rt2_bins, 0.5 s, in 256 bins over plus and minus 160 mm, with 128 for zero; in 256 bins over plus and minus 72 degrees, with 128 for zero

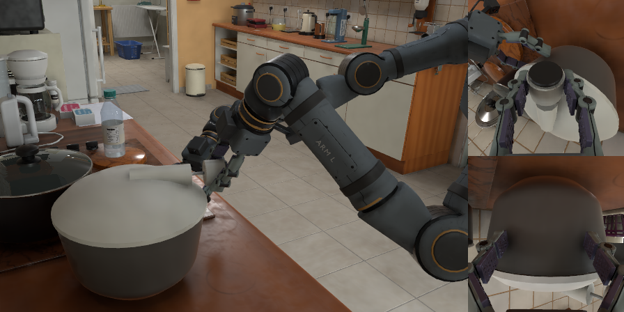R 675 171 953, 23 84 -49, -97 26 0, 98. L 570 217 1051, 51 -27 -81, -41 76 -51, 44. Camera 350 905 1371, 25 -89 -37, -96 -27 2

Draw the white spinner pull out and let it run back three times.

0 129 128 128 128 128 128 22 83 104 128 128 128 128 173
